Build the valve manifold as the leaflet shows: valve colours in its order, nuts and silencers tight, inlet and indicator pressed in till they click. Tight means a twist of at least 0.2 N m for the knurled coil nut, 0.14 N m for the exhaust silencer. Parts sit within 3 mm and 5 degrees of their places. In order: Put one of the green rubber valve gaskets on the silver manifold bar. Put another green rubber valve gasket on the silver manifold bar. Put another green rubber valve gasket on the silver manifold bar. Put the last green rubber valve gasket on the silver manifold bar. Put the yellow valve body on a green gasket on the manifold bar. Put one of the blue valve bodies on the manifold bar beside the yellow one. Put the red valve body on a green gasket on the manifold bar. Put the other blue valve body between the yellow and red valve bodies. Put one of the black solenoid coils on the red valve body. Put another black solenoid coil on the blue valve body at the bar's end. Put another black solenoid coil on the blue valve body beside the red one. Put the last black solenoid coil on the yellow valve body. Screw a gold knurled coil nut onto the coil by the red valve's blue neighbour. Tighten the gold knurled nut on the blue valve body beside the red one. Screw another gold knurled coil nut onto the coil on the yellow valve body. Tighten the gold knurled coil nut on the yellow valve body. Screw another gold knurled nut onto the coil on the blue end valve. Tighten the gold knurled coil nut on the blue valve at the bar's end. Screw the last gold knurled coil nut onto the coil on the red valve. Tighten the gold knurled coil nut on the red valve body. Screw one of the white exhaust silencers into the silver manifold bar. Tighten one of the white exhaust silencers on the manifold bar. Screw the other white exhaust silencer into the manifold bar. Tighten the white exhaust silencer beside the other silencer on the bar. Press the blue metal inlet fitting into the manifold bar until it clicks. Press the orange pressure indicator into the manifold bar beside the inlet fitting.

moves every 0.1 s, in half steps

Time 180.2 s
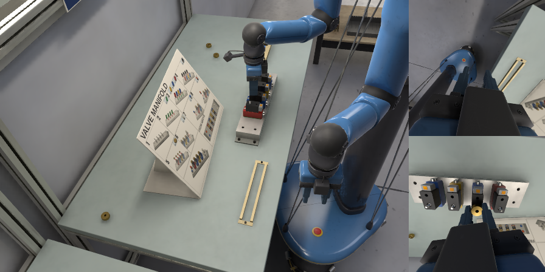C547 R524713494500600500483500401025e590671535 L553707374500600500401500512036e604671431

R500500500499616502500
R500500500500616500500
R501500498500616500500
R501500498500616500500
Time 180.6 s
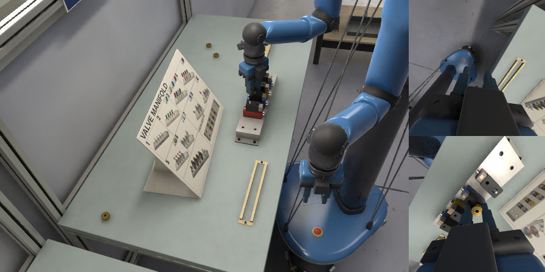C547 R524713494500600500413500451025e590671536 L553707374500600500401500512036e604671431

R501500498500616500500
R501500498500616500500
R498500499500616500500
R498500499500616500500
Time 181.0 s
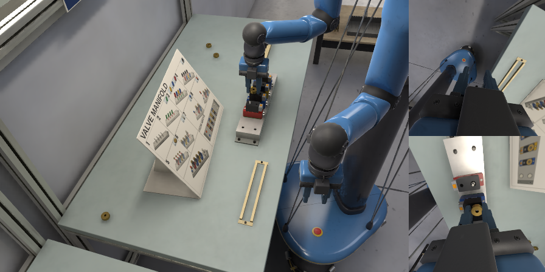C547 R524713494500600500407500536025e590671536 L553707374500600500401500512036e604671431

R498500499502616501500
R498500499502616501500
R498500499500618500500
R498500499499618502500
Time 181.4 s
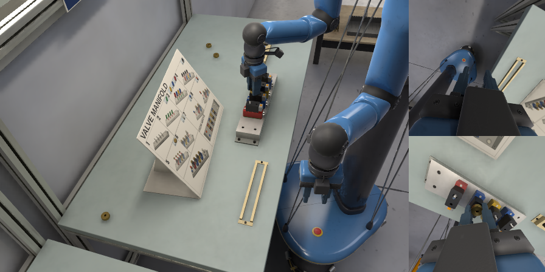C547 R524714494500600500470500595025e590671536 L553707374500600500401500512036e604671431

R498500499502616501500
R497500500502616501500
R497500500500616500500
R497500500500616500500
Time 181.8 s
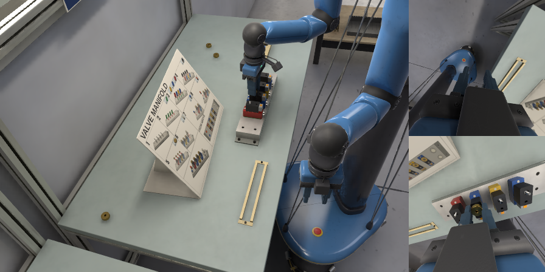C547 R524714494501600500554500584025e590671535 L553707374500600500401500512036e604671431

R497500500502616501500
R499500502502616501500
R499500502502618501500
R499500502502616501500
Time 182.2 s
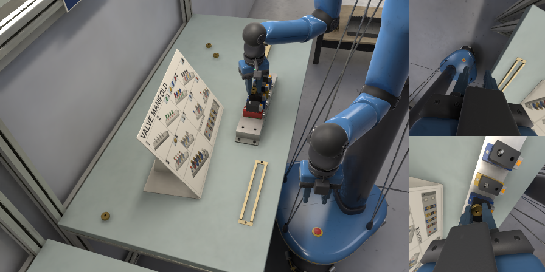C547 R524714494500600500599500511025e590671536 L553707374500600500401500512036e604671431

R499500502502616501500
R499500502502618501500
R499500502500610500500
R499500502500566500500
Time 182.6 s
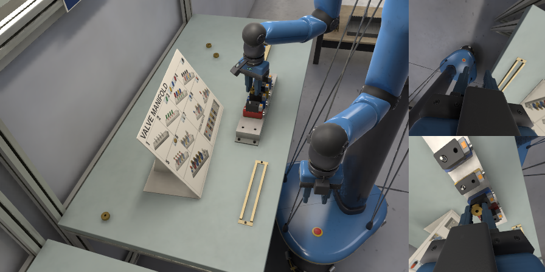C547 R524714494500600500576500435025e590671535 L553707374500600500401500512036e604671431

R500500500502522501500
hold
hold
R502500501500500500510
R502500501500500500508
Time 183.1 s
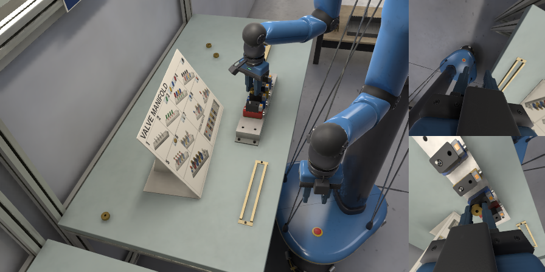C547 R524714494500600500574500432025e590671535 L553707374500600500401500512036e604671431

hold
hold
hold
hold
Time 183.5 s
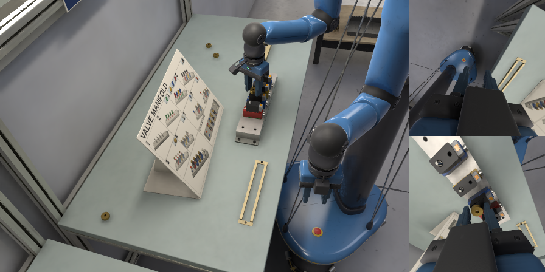C547 R524714494500600500574500432033e590671536 L553707374500600500401500512036e604671431

R500500500500492500500
R498500499500452500500
R498500499500408500500
R500498500500388500500
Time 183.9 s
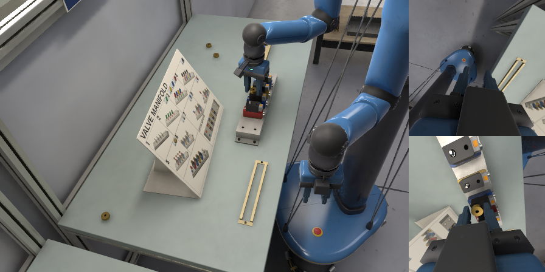C547 R524714494500600500593500463033e590671536 L553707374500600500401500512036e604671431

R502498501500384500500
R500500500500382500500
R500500500500384500500
R500500500500384500500
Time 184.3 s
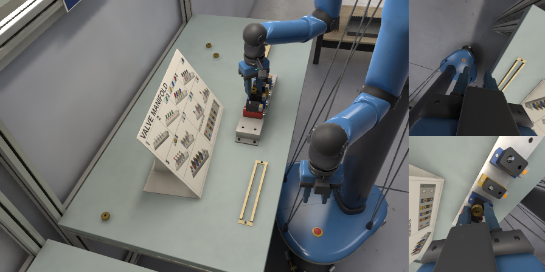C547 R524714494500600500592500538033e590671536 L553707374500600500401500512036e604671431

R500500500500384500500
R500500500501384498500
R500500500501384498500
R500498500498382499500
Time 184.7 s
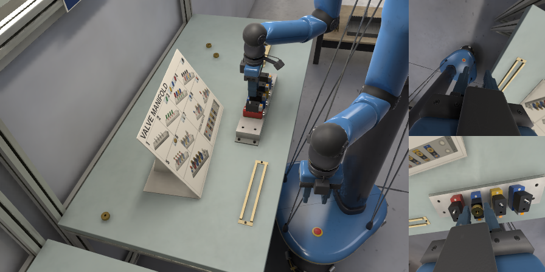C547 R524714494500600501518499598033e590671536 L553707374500600500401500512036e604671431

R500498500498384499500
R500500500500384500500
R500500500500384500500
R502500501500384500500
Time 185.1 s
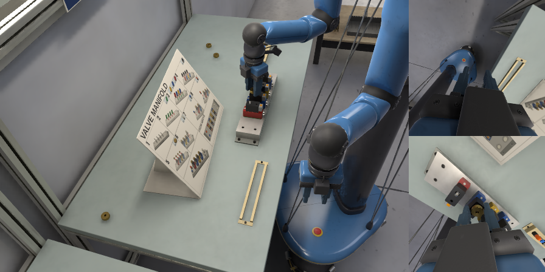C547 R524714494500600500435500576033e590671536 L553707374500600500401500512036e604671431

R500500500500384500500
R500500500500384500500
R500500500500384500500
R500500500500384500500
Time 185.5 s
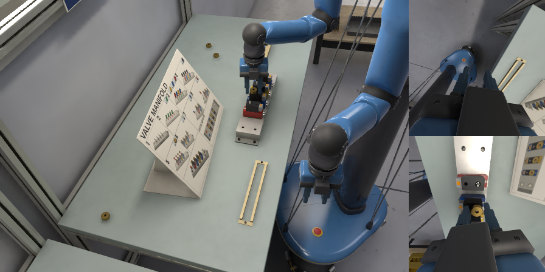C547 R524714494500600500400500509033e590671536 L553707374500600500401500512036e604671431

R500498500500382500500
R500498500500384500500
R500500500500384500500
R500500500500384500500
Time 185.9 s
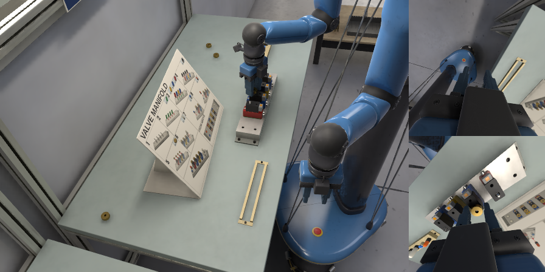C547 R524714494500600500430500429033e590671535 L553707374500600500401500512036e604671431

R500500500500384500500
R500500500500384500500
R500500500500392500500
R500498500500432500500
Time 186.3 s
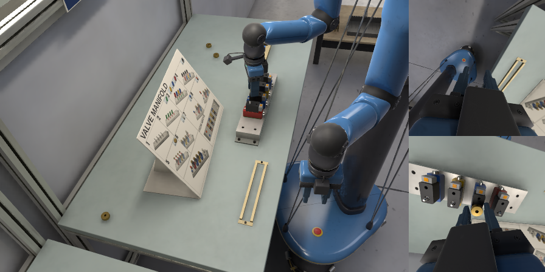C547 R524714494500600501519501402033e590671535 L553707374500600500401500512036e604671431

R500498500500476500500
R500500500
hold
R502500501500500500467
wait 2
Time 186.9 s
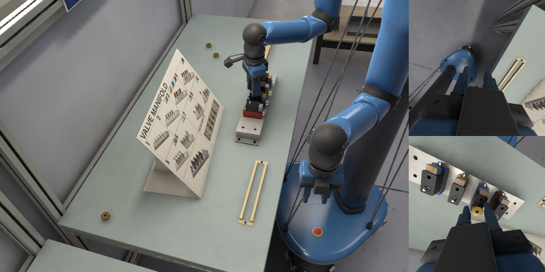C547 R524714494500600501530501405033e590671536 L553707374500600500401500512036e604671431

hold
hold
hold
R500500500500508500500
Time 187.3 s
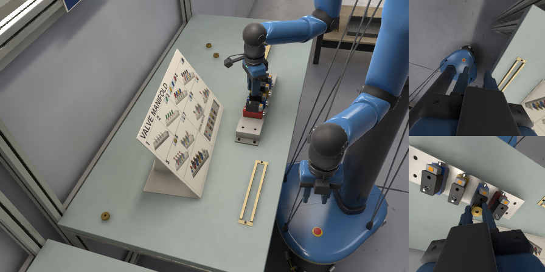C547 R524714494500600501530501405025e590671536 L553707374500600500401500512036e604671431

R500500500500550500500
R500500500500594500500
R500500500500612500500
R500500500499616502500
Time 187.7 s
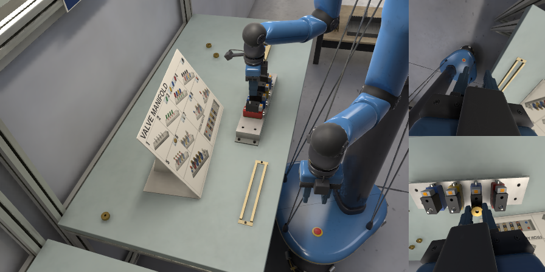C547 R524714494500600500472500404025e590671535 L553707374500600500401500512036e604671431

R500500500499616502500
R500500500500616500500
R500500500500616500500
R500500500500616500500
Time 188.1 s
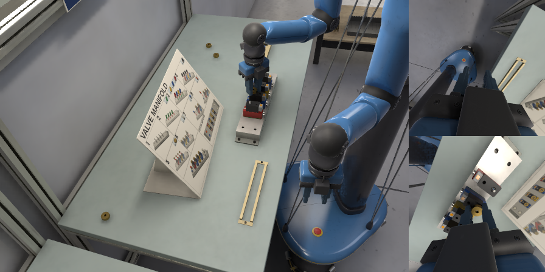C547 R524714494500600500408500461025e590671536 L553707374500600500401500512036e604671431

R500500500500616500500
R500500500500616500500
R500500500500616500500
R500500500502616501500
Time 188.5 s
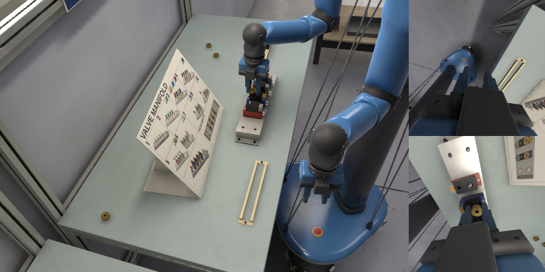C547 R524714494500600500412500547025e591671536 L553707374500600500401500512036e604671431

R500500500502616501500
R500500500500616500500
R500500500500616500500
R500500500500618500500
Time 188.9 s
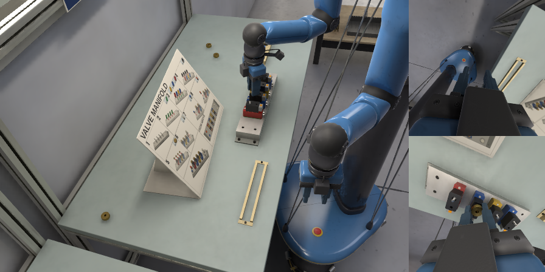C547 R524714494500600500480500598025e591671536 L553707374500600500401500512036e604671431

R500500500500616500500
R500500500500616500500
R500500500502616501500
R500500500502616501500
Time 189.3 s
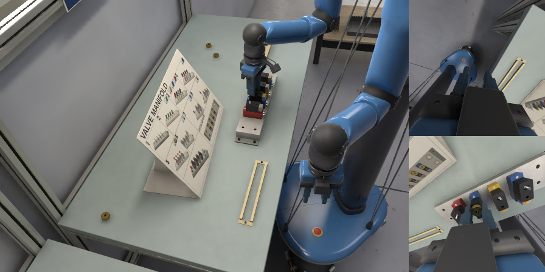C547 R524714494500600500563500577025e591671536 L553707374500600500401500512036e604671431

R500500500500616500500
R500500500500616500500
R500500500500616500500
R500500500500616500500
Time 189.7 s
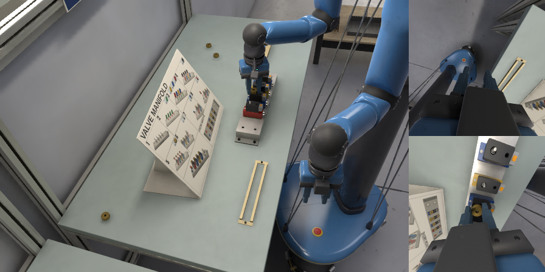C547 R524714494500600500600500500025e590671536 L553707374500600500401500512036e604671431

R500500500500618500500
R500500500500608500500
R500500500500566500500
R500500500500524500500
